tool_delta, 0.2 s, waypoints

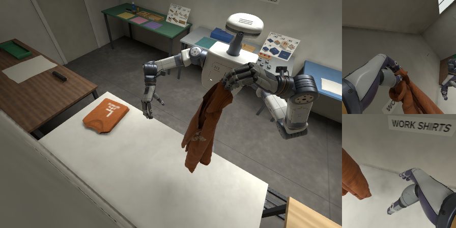R -33 659 560, 47 83 -30, -54 0 -84, 96, tips 15 -12 123, 21 106 124, 4 106 125, -13 107 122, -28 104 102. L 209 319 406, -81 57 13, 57 82 -9, 0, tips 14 -44 122, 22 -57 126, 5 -58 127, -12 -49 121, -27 -51 109. Base. Camera 1183, 5 77 63, 100 -7 0

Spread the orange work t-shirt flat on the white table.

R502492505500518500500 L505500499500509506500t505469482i497523489m500514493r500500500l500500500
